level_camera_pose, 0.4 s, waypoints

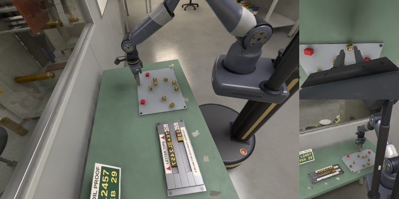R -128 544 645, 1 100 0, -38 0 93, 30. Base. Camera 594, -7 75 66, 100 10 0
R468636411501600500462500593030 B500500500

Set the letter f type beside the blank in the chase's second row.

R467637412500600500463500593030
